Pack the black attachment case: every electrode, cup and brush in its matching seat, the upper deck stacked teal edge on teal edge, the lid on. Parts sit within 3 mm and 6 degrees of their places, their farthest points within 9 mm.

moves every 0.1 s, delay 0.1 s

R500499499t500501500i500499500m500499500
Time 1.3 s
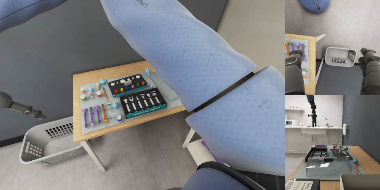C547 R373623326500600500407500462152t500408677i515590678m485590678e472505359

R503499502t500509500i500491500m500491500
R507500506t500512500i500488500m500488500
R514501514t500511500i500489500m500489500
R521502524500499500500t500509499i500490499m500490499
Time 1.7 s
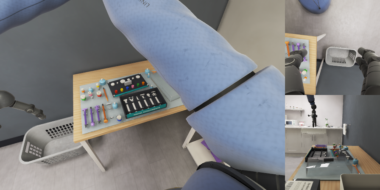C547 R375623328500600499407500462139t500418677i515580679m485580679e474505360

R529503534t500507500i500489500m500489500
R536504542500498500500t500506500i500489500m500489500e537499524
R540505546t500506500i500489500m500489500e541498524
R541505547500498500500t500507500i500489500m500489500e543500524
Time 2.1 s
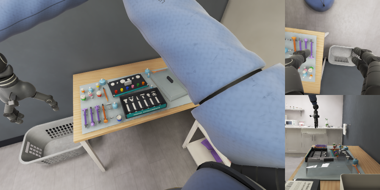C547 R385625341500600499408500461120t500426677i515569678m485569678e486505369

R541505547t500507500i500489500m500489500e543503523
R540505547500498500500t500508500i500489500m500489500e541502520
R539505547t500508500i500488500m500488500e540502517
R539505547501498499500t500509500i500488500m500488500e539502515
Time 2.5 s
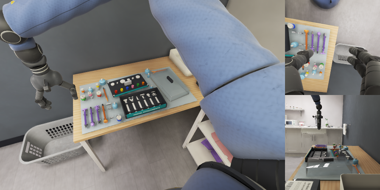C547 R404628363499600499409499458096t500436677i515554678m485554678e504505378

R540506547t500509500i500488500m500488500e538503514
R540505547501499499500t500509500i500488500m500488500e538503513
R540505547500498500500t500509500i500488500m500488500e538503511
R540506547t500511500i500495500m500495500e536504509
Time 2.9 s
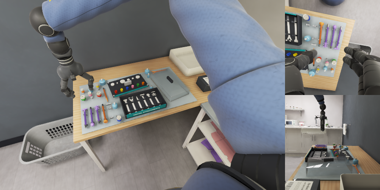C547 R421631384500600499410500456071t500446677i515540678m485540678e521506384

R540505547500499500500t500511500i500495500m500495500
R540505547501498499500t500512500
R540505547501498499500t500501499e530505506
R539505546t500507498i500493498m500493498e528505505
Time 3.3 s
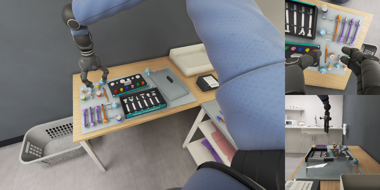C547 R437633404500600499412499453052t500460677i515534678m485534678e537507387

R539505547501499500500t500505500i500499500m500499500e526505504
R540505547501498500500t500508499i500496499m500496499e524507504
R540505547t500512498i500493499m500493499e522506503
R540505546500498500500t500501500i500502500m500502500
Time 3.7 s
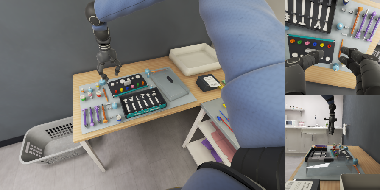C547 R452636422500600499413499452044t500464676i515531678m485531678e549508389

R539504547
R539504547501498499500t500495502i500506501m500506501e518520506
R540505547e516522506
R541506547501498499500e511516504
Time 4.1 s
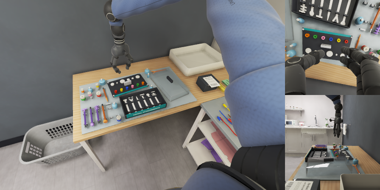C547 R471639445500600499414499449044t500466676i515532678m485532678e558512390

R540505547
R539504546501498500500e505519505
R539504546e504525506
R540505547501499500500
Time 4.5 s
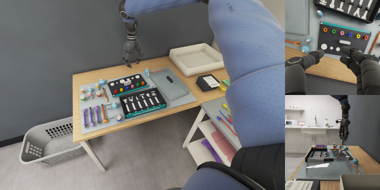C547 R488641465499600498415499447045t500465677i515533678m485533678e562518391

R536505542501499499500
R530503536
R522501525501499499500
R514499516
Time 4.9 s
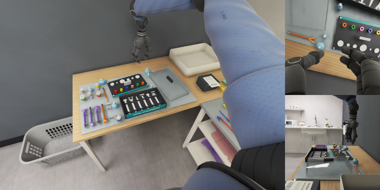C547 R502644482500600498416499446045t500465677i515533678m485533678e561525393

R507499507
hold
hold
R499498498501499500500
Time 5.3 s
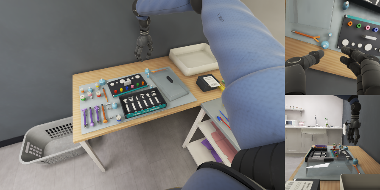C547 R505644485500600499416499445045t500465677i515533678m485533678e559527393

hold
hold
R501505501500501500500
R504516505
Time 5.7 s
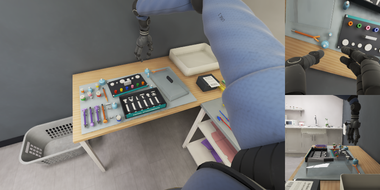C547 R505644485500600499417499445045t500465677i515533678m485533678e560526393

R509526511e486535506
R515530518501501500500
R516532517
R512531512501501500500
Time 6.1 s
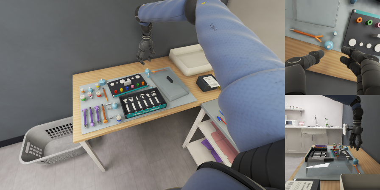C547 R510656492500600499416499446045t500465677i515533678m485533678e557536395

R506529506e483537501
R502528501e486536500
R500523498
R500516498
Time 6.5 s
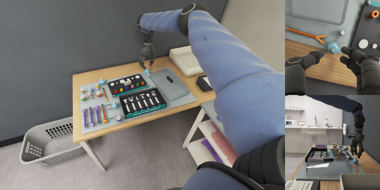C547 R512667494500600499416499446045t500465677i515533678m485533678e553549396

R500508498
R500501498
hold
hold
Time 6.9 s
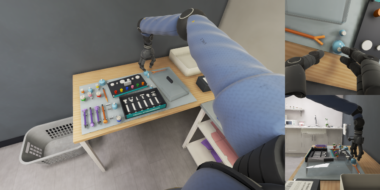C547 R512673494500600500416499446045t500465677i515533678m485533678e552553396

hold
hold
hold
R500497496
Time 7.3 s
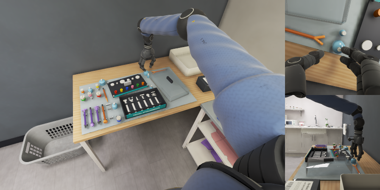C547 R512673495499600500416499446045t500465677i515533678m485533678e552553396

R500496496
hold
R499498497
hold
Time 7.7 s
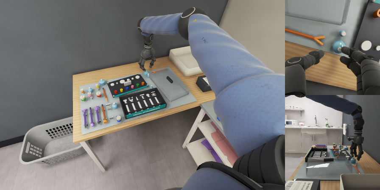C547 R512672494499600500416499446045t500465677i515533678m485533678e553552396

hold
R499492497
R499487495
R496489489
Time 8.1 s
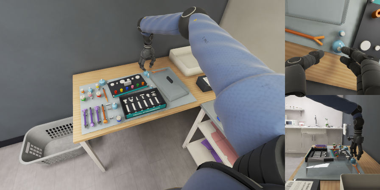C547 R512672494500600500416499446045t500465677i515533678m485533678e554551395

R494497483
R495505485
R497508492
R499507496
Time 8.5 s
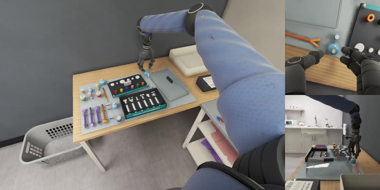C547 R510671489500600500416500446045t500465677i515533678m485533678e559548396

hold
hold
hold
hold
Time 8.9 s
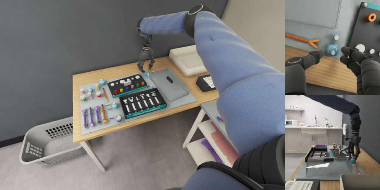C547 R510673489500600500416499446045t500465677i515533678m485533678e559550395

R500503499
R500508499
R500511499
R499510499
